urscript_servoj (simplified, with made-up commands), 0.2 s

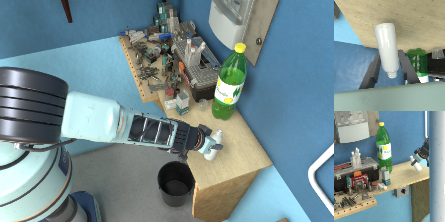R joints 54 52 40 107 10 -8 -72, 672 -195 67, 70 8 -71, -34 91 -23, 37. Torso joints 309. Camera 369 -553 798, 21 58 -79, 94 -33 0
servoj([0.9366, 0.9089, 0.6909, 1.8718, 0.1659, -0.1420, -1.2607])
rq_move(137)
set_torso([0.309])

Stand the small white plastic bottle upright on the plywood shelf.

servoj([1.1576, 1.1588, 0.9222, 1.9688, -0.1472, -0.5019, -1.0377])
rq_move(149)
